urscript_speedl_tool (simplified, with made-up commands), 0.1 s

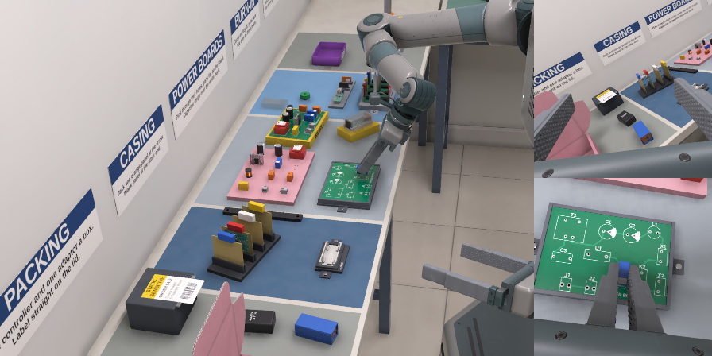R 180 1061 1739, -50 86 14, 26 0 96, 12. L 253 834 1042, -77 7 64, 63 28 73, 128. Base. Camera 1871, -4 53 85, 100 7 0

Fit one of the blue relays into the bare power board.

right: speedl(in_tool([-0.012, 0.000, 0.016, 0.00, 0.00, 0.00]), a=5)
right: rq_move(255)
left: speedl(in_tool([0.000, 0.000, 0.000, 0.00, 0.00, 0.00]), a=5)
left: rq_move(0)
set_base([0.000, 0.000, 0.00])
